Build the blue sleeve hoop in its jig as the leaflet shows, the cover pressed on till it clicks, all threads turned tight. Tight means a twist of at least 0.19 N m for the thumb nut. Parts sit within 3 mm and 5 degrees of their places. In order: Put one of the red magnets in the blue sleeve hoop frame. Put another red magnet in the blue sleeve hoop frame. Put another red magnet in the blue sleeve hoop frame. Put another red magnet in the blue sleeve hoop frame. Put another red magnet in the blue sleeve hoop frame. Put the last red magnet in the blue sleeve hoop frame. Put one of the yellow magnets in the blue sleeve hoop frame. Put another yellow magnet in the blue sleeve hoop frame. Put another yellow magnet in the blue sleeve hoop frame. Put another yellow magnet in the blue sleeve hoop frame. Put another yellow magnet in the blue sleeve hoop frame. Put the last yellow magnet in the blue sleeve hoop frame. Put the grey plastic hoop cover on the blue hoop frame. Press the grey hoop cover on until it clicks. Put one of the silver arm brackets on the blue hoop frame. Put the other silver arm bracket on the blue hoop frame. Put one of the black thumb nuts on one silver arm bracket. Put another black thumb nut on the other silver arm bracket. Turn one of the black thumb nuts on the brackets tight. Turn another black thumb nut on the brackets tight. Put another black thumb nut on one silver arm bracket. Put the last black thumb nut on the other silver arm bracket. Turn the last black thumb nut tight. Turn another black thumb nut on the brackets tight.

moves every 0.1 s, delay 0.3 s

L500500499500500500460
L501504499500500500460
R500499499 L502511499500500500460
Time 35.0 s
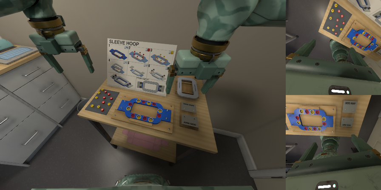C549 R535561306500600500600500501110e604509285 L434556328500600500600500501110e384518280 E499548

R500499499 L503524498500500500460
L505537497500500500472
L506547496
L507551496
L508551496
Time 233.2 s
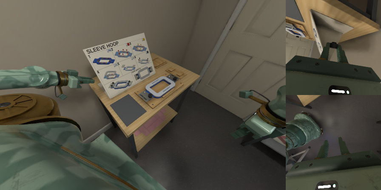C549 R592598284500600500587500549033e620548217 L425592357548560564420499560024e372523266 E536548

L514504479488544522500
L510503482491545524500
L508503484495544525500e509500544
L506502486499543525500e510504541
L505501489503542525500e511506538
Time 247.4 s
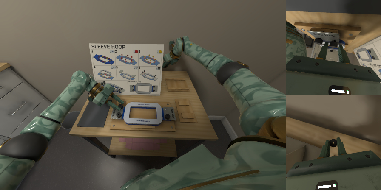C549 R543602412478588542588500547022e586556323 L469609324572566479529500596033e414578265 E476548

R506501445499494500500 L499501499505500518500e502492505
R507501444499492500500 L499500500506500518500
R508501444499489500500e530500466 L499500500506500519500
R504500448500476500500e526488470 L498500500506500519500
R500500453500461500500 L498500500506500519500
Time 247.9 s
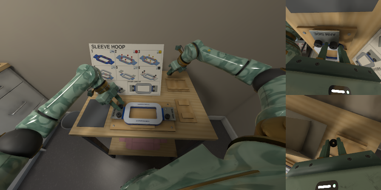C549 R546600384474588540583500556022e608554308 L468610324545588486529500596033e413574267 E476548

R497499462500453500500 L498499500505500518500
R497500469500450501500 L498499500505500516500
R498500472500449501500 L499499500504500512500
R498499472500449501500 L499499500502500508500
R499499472500449500500
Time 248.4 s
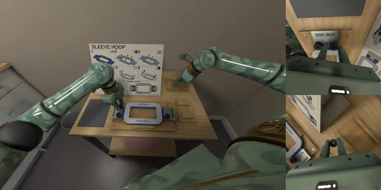C549 R547600359459588522545499589022e620548295 L467610325513599496529500596033e415567272 E476548

R500500472500449500500
R501500473500449500500
R503500474500449500500
R504500474501448500500
R504500475501449500500
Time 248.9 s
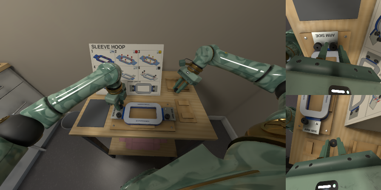C549 R547600344458588479455500589022e616553300 L467610325500600500529500596033e417564273 E476548

R504500476500449499500
R505499478500450499500
R505499479500449500500
R503500480500450500500
R492500484500451500500e478485520
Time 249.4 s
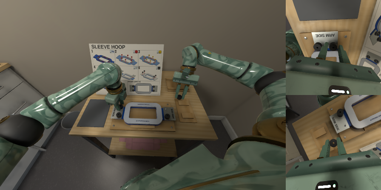C549 R548600331492588454402500517022e608555309 L467610325500600500529500596033e417564273 E476548

R478499491500455500500e467482526
R463499500500465500500e455482530
R455500507500478500500
R461507508500488501500
R473514505500493501500
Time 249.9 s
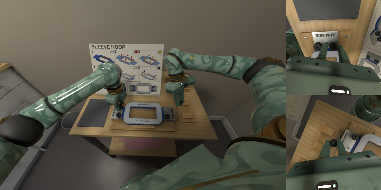C549 R545600322531588465425500434022e596548319 L467610325500600500529500596033e417564273 E476548

R487514502500497501500
R495509500
R499505500
hold
hold
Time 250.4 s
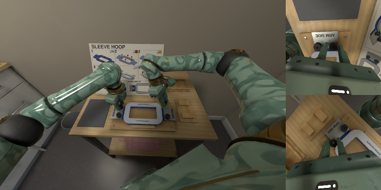C549 R529604325539588473444500417022e578547328 L467610324500600500529500596033e417564273 E476548

R500499499
hold
R503500497
R506502494
R507503493
R505503495
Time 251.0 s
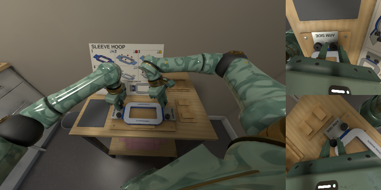C549 R529606325539588473443500418022e578548328 L467610324500600500529500596033e417564273 E476548

R504503496
R504502496
R504502496
R503502497
R501503499
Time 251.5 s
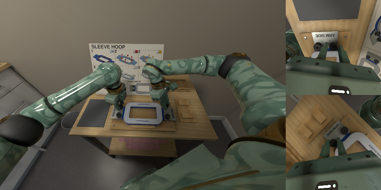C549 R532607322539588473443500418022e581549327 L467610324500600500529500596033e417564273 E476548

R499504501
hold
R499505501
hold
hold
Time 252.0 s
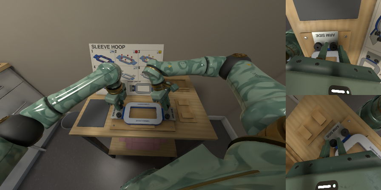C549 R532608322539588473443500418022e581550327 L467610325500600500529500596033e417564274 E476548

L500500500
R499504501
R500503501
R501502501
hold
R501500499
R500501499501500501500
R500502499
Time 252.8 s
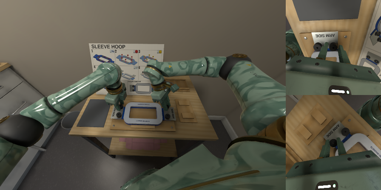C549 R532609322539588473443500418022e582550326 L467610324500600500529500596033e417564273 E476548

R500503500501500502500
R499503500
R499502499500500502500
R499502500500500502500
R499502500500499503500
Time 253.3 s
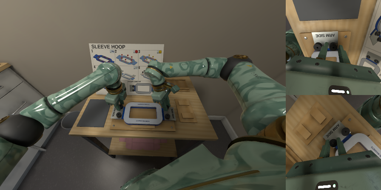C549 R532610322537589474443500418022e583551326 L467610324500600500529500596033e417564273 E476548

R499503500501499503500
R499504500
R500504500501500501500
R500503500
hold
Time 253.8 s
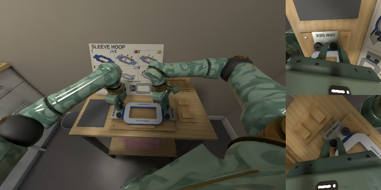C549 R532611322535590475444499417022e583551326 L467610324500600500529500596033e417564274 E476548

R501502500
hold
R500500500500500500500
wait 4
R500500500500500500511
hold
hold
hold
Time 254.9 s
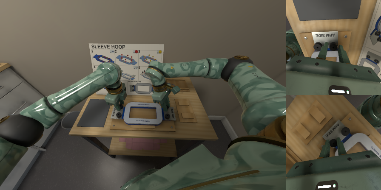C549 R532610322535590475444499417022e583551325 L467610324500600500529500596033e417564273 E476548

R500499499501498501500
R500499500502493503500
R500500501504486507500
R500500501506477512500
R500499501506470516500
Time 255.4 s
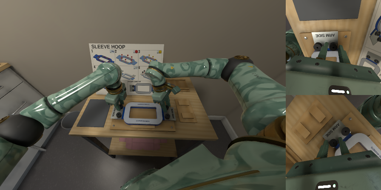C549 R532610322535591477446500416033e583551325 L467610324500600500529500596033e417564273 E476548

R499499501505467519500
R498499500502466519500
R498499499500465517500
R499499499499464512500
R499499499499462507500
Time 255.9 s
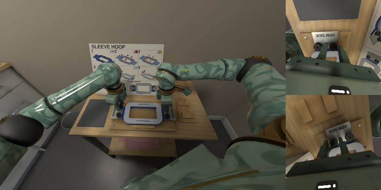C549 R532610323515599498492500400033e593550321 L467610324500600500529500596033e417564273 E476548

R499499499499461503500
R500500500500461501500
R500500500500461500500
R500499500500461499500
R500499500500460499500
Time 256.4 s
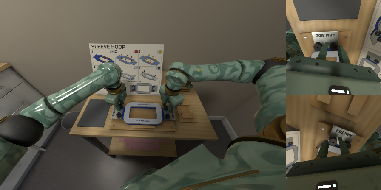C549 R531610323500600500558500418033e602548315 L467610324500600500529500596033e417564273 E476548

R500500500500460500500
R500500499500460500500
R501499499500461500500
R500499499500463500500
R500500500500465500500
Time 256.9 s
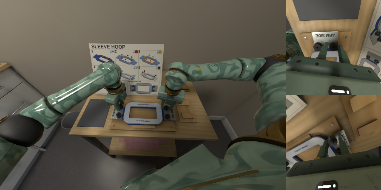C549 R531610323500600500598500478033e602546315 L467610324500600500529500596033e417564273 E476548

R500500500500471500500
R500499499500480500500
R500499499500489500500
hold
hold
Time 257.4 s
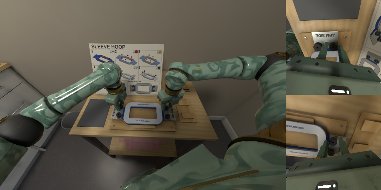C549 R531610323500600500594500535033e602544316 L467610324500600500529500596033e417564273 E476548

R500500499 L501500499
R500501499500502500481 L501501499500502500481
R500500499500512500500 L501501499500512500500
R500500500500525500500 L501500500500525500500
R500500500500541500500 L501500500500541500500
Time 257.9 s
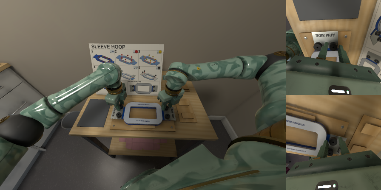C549 R531610323500600500590500543028e602543316 L467610324500600500529500596030e417564273 E476548

R500500500500553500500 L501500500500553500500e506513497
R501500500500558500500 L501500500500558500500
R501500500500559500500 L501500500500559500500e508514497
R501500499500560500500 L501500499500561500500
R501500499500560500500 L501500500501561500500e508514496
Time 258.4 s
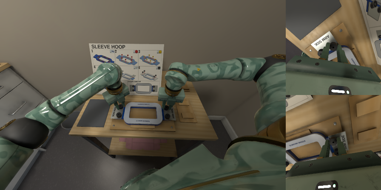C549 R531610323500600500599500489023e602546316 L467610324500600500575500566024e419567273 E476548

R501500499499560500500 L501499500501560500500
R501500499499559500500 L501499500501559500500
R501500499500560500500e500504499 L501499500501559500500e503504499
R501500499499560500500 L501499500501560501500e500499500
R501500499499559500500 L501499500501560501500e499499500
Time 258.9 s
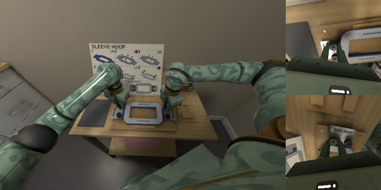C549 R531610323500600500526500403023e602549315 L467610324500600500589500454024e423574271 E476548

R501500498499559500500 L501499500501559500500
R501500498499560500500 L501499500501560500500e499499500
R501500498499560500500 L501499500501560500500
R501500498499560500500 L501499499501560500500e500500500
R501500498499559500500 L501499499501559500500
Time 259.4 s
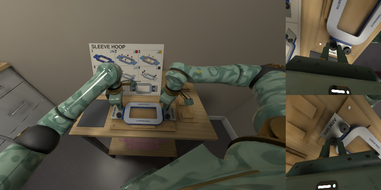C549 R531610323500600501427500432023e603552314 L467610324500600499501499400024e424575271 E476548

R501500498499559500500 L501499500501559500500e499500500
R501500498499560501500 L501499500501560500500
R500500498499560501500 L501499499501560500500e499500500
R500500499499560501500 L501499499501560500500e497498500
R500499499499559501500 L501499499501559500500
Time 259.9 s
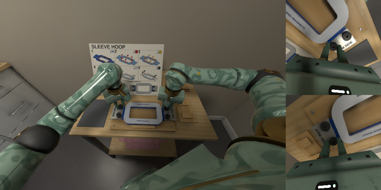C549 R531610323501600501406500534023e602557313 L467610324500600499412500453024e424575271 E476548

R500499499499557500500 L501499499500557500500e499499500
R500499499499548500500 L501499500500548500500
R500499499500533500510 L501499500500533500510
R500499499500506500509 L501499499500507500508
R500500499499481500500 L501499499500482500500
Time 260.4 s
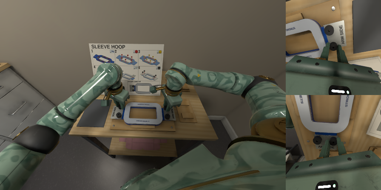C549 R531610323500600500475500597023e602562311 L467610324500600500411500547024e423575271 E476548

R500500500500460500500 L501499499500460500500
R500500500500447500500 L501499499500446499500
R501500499500442500500 L501499499500441499500
R501499499500441500500 L500500500500440500500
R500499499501440501500 L499500500500440500500e495489503
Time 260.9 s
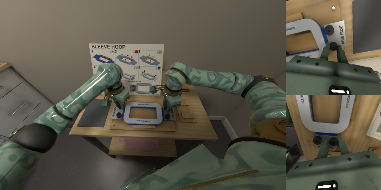C549 R531611323500600500463500593032e602562312 L467611324500600500407500536024e422573271 E476548

R500499500501440501500 L499500500500440500500
R500500500500440500500 L500499499500441500500
R500500500500441500500 L500499499500441500500
R500500499501441500500 L500499500500441499500
R500499499501441500500 L500500500500441499500e496490502
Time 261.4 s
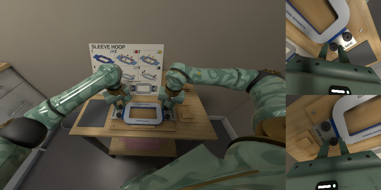C549 R531611323500600500402500521032e603557313 L467611324500600500418500442032e418567273 E476548

R500499499500441500500 L500500499499440500500
R500500500500441500500 L499500499499440500500
R500500500500440500500 L499499500500441500500
R500499499500441500500 L500499499500441500500
R500499499500441500500 L500499499500441500500e498489501
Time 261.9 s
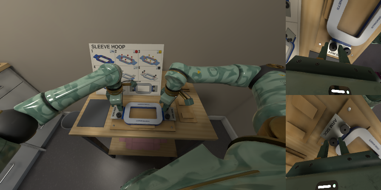C549 R531611323500600500445500417032e602553314 L468611324500600500525500403032e416559274 E476548

R501500499500440501500 L500500500500441500500
R500500500500440501500 L500500499500440499500
R500499500501441500500 L500499499500440499500
R500499500501441500500 L500500499500441500500
R500500499500440500500 L500500500500441500500
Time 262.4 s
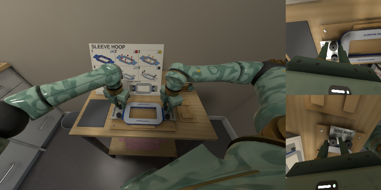C549 R531611323500600500549500413032e602549315 L467611324500600500597500476032e415552276 E476548

R500500500500440500500e499490502 L500499500500440500500
R500499500500442500500 L500499500500442500500
R500499500500453500500 L500500499500453500500
R500500499500466500500 L500500499500466500500
R500500499500481500500 L500499499500481500500
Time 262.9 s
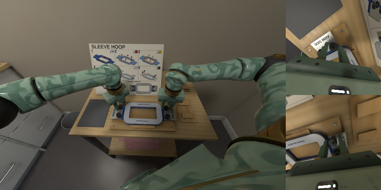C549 R531611323500600500600500502032e602545315 L467611324500600500566500575032e415544276 E476548

hold
hold
R500499500
R500499500500502500482 L500500500500502500482
R500499500500512500500 L500500500500512500500
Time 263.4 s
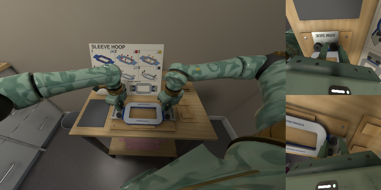C549 R531611323500600500590500544032e602543316 L467611324500600499528500596032e416540277 E476548

R500500499500525500500 L500500500501525500500
R501500499500541500500 L500500500501541500500
R501500499500553500500 L500499500500553500500e497517498
R501500499500558500500 L500499499500558500500
R501500499500559500500 L500499499500559500500
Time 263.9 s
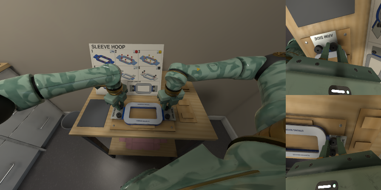C549 R531611323500600500598500519023e602544316 L467611324500600500552500585024e415541277 E476548

R501500499500560500500 L500499499500560500500
R501500499499560500500 L500499500500560500500
R501500499499560500500 L501499500500560500500
R501500499499560500500 L501499500500560500500
R501499499499560499500 L501499499500559500500
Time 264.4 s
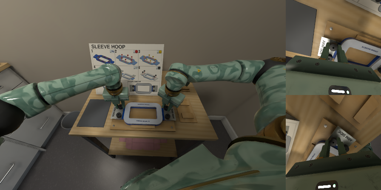C549 R531611323500600500573501431023e602548315 L467611324500600500600500507024e414549276 E476548

R501499499499559500500e499505499 L501499499500559500500
R501499499499559500500 L501499499500559500500
R501499499500559500500 L501499499500559500500e504516497
R501499499500560500500 L501498499500560500500
R500499499499560500500 L501498499500560500500
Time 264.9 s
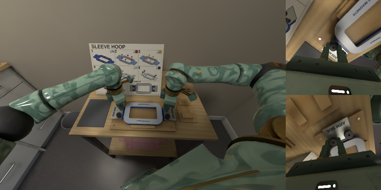C549 R531611323500600500462500407023e603551314 L467611324500600500542500409024e415557275 E476548

R500499499499560500500 L501498499500560500500
R500499499499559500500 L501499499500559500500
R501499499500559500500 L501499499501559500500
R501499499500560500500 L501499499501560500500e507515497
R501499499499560500500 L501498500500559500500
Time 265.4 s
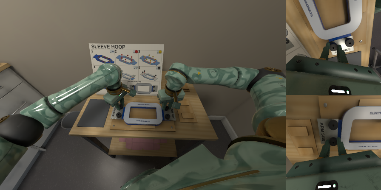C549 R531611323500600500400500491023e602555313 L467611324500600499439500421024e417564273 E476548

R500500499499560500500e499507499 L501498500500559500500
R500500499499559500500 L501498499500560500500
R500499499499557500500 L501498499501558500500
R501499499499547500500 L501498500501547500500e507511497
R501499499499532500510 L501499500500532500510
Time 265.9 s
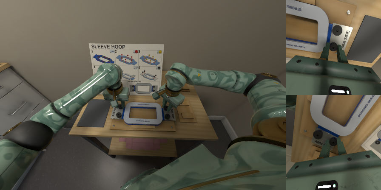C549 R531611323500600500446499584023e602560312 L467611324500600499401500517024e420570272 E476548

R500500499499507500509 L501499499500507499508
R500500500500482500500 L500499499500482499500
R500500500500460500500 L499500500500460500500
R500499500500447500500 L500500500500447500500e494490502
R500499500501442500500 L500500499500441500500
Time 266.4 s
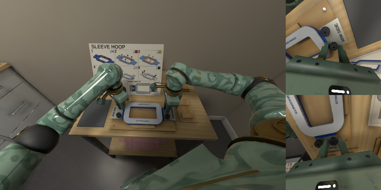C549 R531611323500600500495500600032e602563311 L467611324500600500423500564032e423574271 E476548

R500499499501440500500 L500499499500440500500
R500499499501440500500 L500499499500441500500
R500499499500440500500 L500500499500441500500e494490502
R500500500500441500500 L500500499500441499500
R500500500500441500500 L500500500500440499500
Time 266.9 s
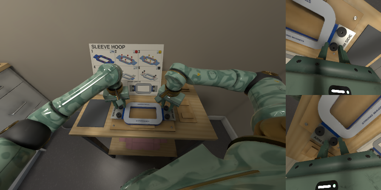C549 R531611323500600500414500551032e602559313 L467611324500600500404500472032e420569273 E476548

R500499500501440500500 L500499500500440500500
R500499499501441501500 L500499499500441500500
R500499499500441500500 L500499499500441500500e497489502
R500500500500441500500 L500499499500441500500
R500500500500441500500 L500500500500441499500
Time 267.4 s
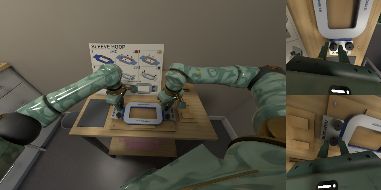C549 R531611323500600500415500447032e602554314 L468611324500600500481500402032e417562274 E476548

R500499500500441500500 L500500500500441499500
R500499499500440500500 L500499499500440499500
R500499499500440501500 L500499499500441500500
R500499499500441501500 L500499499499441500500
R500500499501441500500 L500499500500440500500e500489502
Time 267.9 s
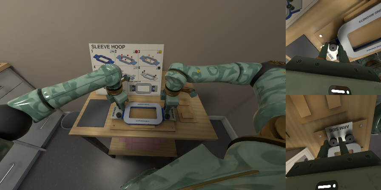C549 R531611323501600500507500400032e602550315 L467611324500600500578500438032e415555275 E476548

R500500500501440500500 L500500500500440500500
R500499500500441500500 L500500499500441499500
R500499500500441500500 L500499499500441499500
R500500499500443500500e498490502 L499499499500443500500
R500500500500453500500 L499500500500453500500
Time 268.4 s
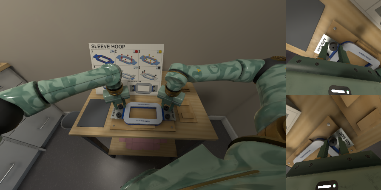C549 R531611323500600500592500460032e602547315 L468611324500600500591500541032e415548276 E476548

R501499500500465500500 L500500500500466500500
R500499499500481500500 L500500499500481500500
R500499499
hold
L500499500
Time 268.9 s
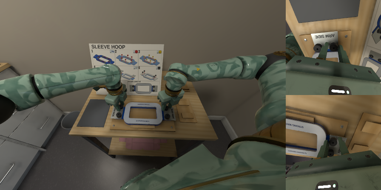C549 R531611323500600500591500542032e602543316 L467611324500600500531500595032e415541277 E476548

R500500500500502500482 L500499500500503500482
R500500500500512500500 L500499500500512500500
R500499500500525500500 L500500499500525500500
R501499499500541500500 L500500499500541500500
R501499499500553500500 L501499499500553500500
